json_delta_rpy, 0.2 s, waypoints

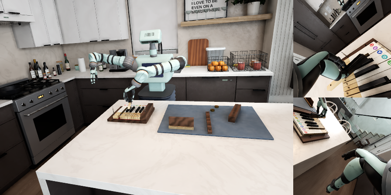R 408 -392 1121, 0 0 -100, 97 25 0, 81, tips 13 -10 103, 20 89 104, 5 90 105. L 586 -29 1036, -1 -1 -100, -30 95 0, 6, tips 12 -30 105, 20 -48 106, 5 -49 105. Base. Camera 1664 453 1450, -90 -30 -33, -29 95 -8

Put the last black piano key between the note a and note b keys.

{"right": {"position": {"x": 0.2, "y": -0.1, "z": 0.1}, "thumb": {"thumb_x": -0.3, "thumb_y": -0.1, "thumb_z": -0.6}, "index": {"index_x": 0.1, "index_y": 0.1, "index_z": 0.0}, "middle": {"middle_x": 0.4, "middle_y": 0.2, "middle_z": -0.2}}, "left": {"position": {"x": -4.6, "y": -42.8, "z": -10.3}, "rotation": {"roll": -0.4, "pitch": -0.4, "yaw": -9.4}, "grip": 0.00, "thumb": {"thumb_x": 1.4, "thumb_y": -11.7, "thumb_z": -3.8}, "index": {"index_x": -1.3, "index_y": 6.5, "index_z": -2.2}, "middle": {"middle_x": -0.2, "middle_y": 4.9, "middle_z": -2.1}}, "base": {"forward": 0.0, "left": -0.1, "turn_left": 0.0}}
